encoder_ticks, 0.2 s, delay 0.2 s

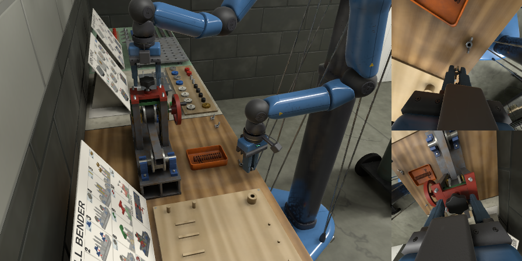R joints -22 41 69 0 -111 -60, 615 1 314, 0 -1 -100, 99 -14 0, 62. L joints -5 -19 101 0 -82 -66, 305 193 50, 0 -1 -100, -94 -33 0, 15. Torso joints 845. Base. Camera 692 954 758, -21 -80 -56, -97 24 1
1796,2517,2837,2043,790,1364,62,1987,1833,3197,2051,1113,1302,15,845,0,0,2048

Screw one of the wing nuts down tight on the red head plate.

1819,2455,3001,2048,745,1342,62,1968,1890,3224,2051,1030,1384,0,845,0,0,2048
